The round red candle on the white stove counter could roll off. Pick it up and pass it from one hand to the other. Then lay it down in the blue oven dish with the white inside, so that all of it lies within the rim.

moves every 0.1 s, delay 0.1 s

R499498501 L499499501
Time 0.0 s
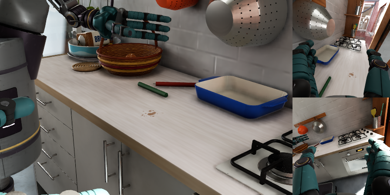C520 R466560355580507560555530423202t500381732i537616735m500616735r463616735e340478362 L501557578584508446447491416202t500620732i537383734m500383734r463383734e353469639

Li500497499r500497499
Li500483493r500483493
Li500472487r500472487
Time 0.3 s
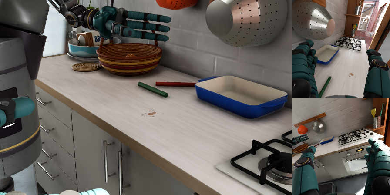C520 R466560355580507560555530423202t500381732i537616735m500616735r463616735e340478362 L501557578584508446447491416202t500620732i537378733m500383734r463378733e353468639

Li500463478r500463478
Li500474482r500474482
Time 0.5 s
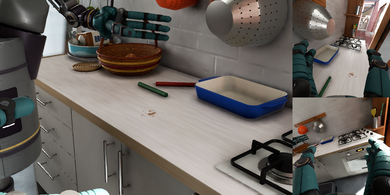C520 R466560355580507560555530423202t500381732i537616735m500616735r463616735e340478362 L501557578584508446447491416202t500620732i537355721m500383734r463355721e353468639

Li500481485r500481485
hold
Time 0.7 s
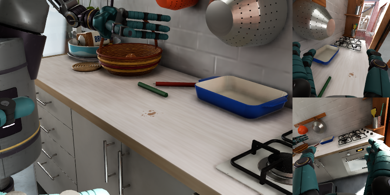C520 R466560355580507560555530423202t500381732i537616735m500616735r463616735e340478362 L501557578584508446447491416202t500620732i537341711m500383734r463341711e353468639

hold
Lt500499500m500501500
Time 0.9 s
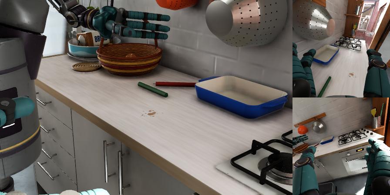C520 R466560355580507560556530423202t500381732i537616735m500616735r463616735e340478362 L501557578584508446447491416202t500620732i537337707m500383734r463337707e353468639

L500500502500500501500t500494500m500506500
L501502504501499502500t500489500m500512500
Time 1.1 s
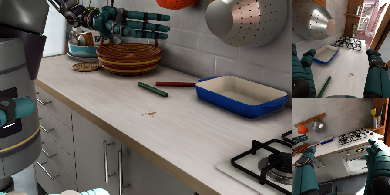C520 R466560355580507560555530423202t500381732i537616735m500616735r463616735e340478362 L501557579584508446447491416202t500618732i537336707m500386735r463336707e353468639

L502504506502498504500t500489500m500512500
L503507507503498505500t500491500m500511500
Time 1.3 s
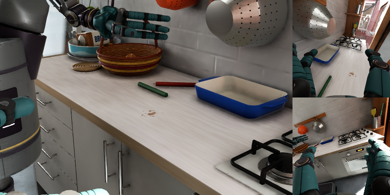C520 R466560355580507560555530423202t500381732i537616735m500616735r463616735e340478362 L501558580584511447448491415186t500609732i537336707m500395735r463336707e354467638

L505510509503498507500t500493500m500511500
L507513510504497509500t500494500m500511500
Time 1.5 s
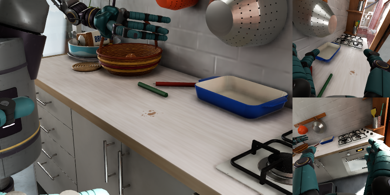C520 R466560355580507560555530423202t500381732i537616735m500616735r463616735e340478362 L502561581584516449450490414175t500605733i537336707m500402735r463336707e355464638

L509515510505497509500t500494499m500511499
L511516509505497509500t500493499m500511500
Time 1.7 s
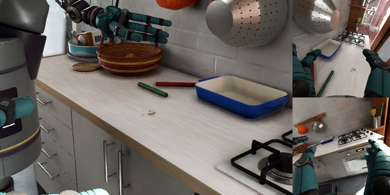C520 R466560355580507560555530423202t500381732i537616735m500616735r463616735e340478362 L504564583584523451452489413164t500601733i537336707m500409735r463336707e358461638

L513517509505497510500t500492499m500512500
L514518509506496510500t500491500m500513500
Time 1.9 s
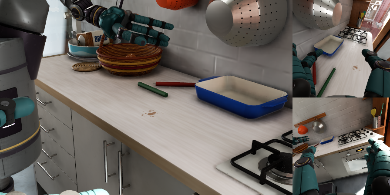C520 R466560355580507560555530423202t500381732i537616735m500616735r463616735e340478362 L507568585583530453454489412153t500597732i537336707m500416735r463336707e361460639

L514518508506496510500t500491500m500512500
L513517508506497510500t500491500m500512500
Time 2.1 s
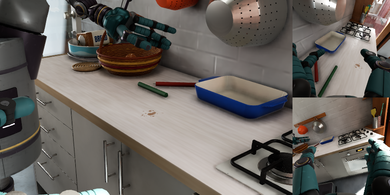C520 R467560355580507560555530423202t500381732i537616735m500616735r463616735e340478362 L510573587582538456457489410139t500592732i537336707m500424734r463336707e364459641

L513516508506497510500t500491500m500512500
L513516508506496510500t500490500m500512500
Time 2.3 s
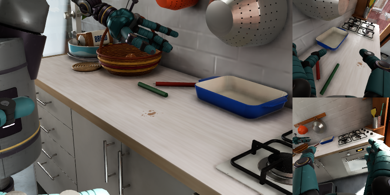C520 R466560355580507560555530423202t500381732i537616735m500616735r463616735e340478362 L513577589579545459459489409127t500587732i537336707m500431734r463336707e368458642

L512516509506496510500t500490500m500512500
L510515509506496510500t500489500m500512500
